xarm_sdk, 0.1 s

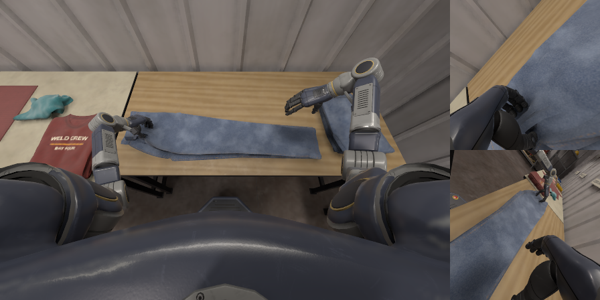R 521 -339 993, 15 0 -99, -3 100 -1, 96, tips 15 -12 123, 21 106 124, 4 106 126, -13 107 122, -28 104 102. L 513 420 840, -4 1 -100, -94 34 4, 48, tips 15 -17 124, 20 -81 125, 4 -79 125, -12 -74 122, -28 -76 109. Base. Head 0 66. Camera 93 -1 1537, 41 0 -91, 0 -100 0
right.set_servo_cartesian([521.3, -338.8, 992.8, -179.7, 8.5, -178.0])
right.set_gripper_position(850)
right.move_thumb(15.5, -12.3, 122.9)
right.move_index(20.8, 106.2, 124.0)
right.move_middle(4.4, 106.3, 125.6)
right.move_ring(-12.8, 107.2, 121.8)
right.move_little(-28.0, 104.3, 102.3)
left.set_servo_cartesian([513.1, 420.4, 839.9, 177.8, -0.1, -109.8])
left.set_gripper_position(427)
left.move_thumb(15.2, -16.9, 123.8)
left.move_index(20.4, -80.9, 125.2)
left.move_middle(4.3, -79.4, 124.9)
left.move_ring(-12.4, -74.1, 121.6)
left.move_little(-27.5, -75.8, 109.0)
base.move(0.0, 0.0, 0.0)
head.move(0.1, 65.9)

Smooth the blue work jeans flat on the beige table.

right.set_servo_cartesian([521.5, -338.5, 992.7, -179.6, 8.5, -178.0])
right.move_thumb(15.6, -12.3, 122.9)
right.move_index(20.7, 105.3, 124.0)
right.move_middle(4.4, 106.2, 125.6)
right.move_ring(-12.7, 107.2, 121.8)
right.move_little(-27.9, 104.1, 102.1)
left.set_servo_cartesian([511.5, 421.3, 837.0, 177.2, -0.1, -109.8])
left.move_thumb(15.2, -15.1, 124.3)
left.move_index(21.4, -78.9, 125.2)
left.move_middle(4.2, -77.9, 124.8)
left.move_ring(-12.4, -73.9, 121.6)
left.move_little(-27.3, -76.4, 109.1)
base.move(-0.1, 0.0, 0.0)
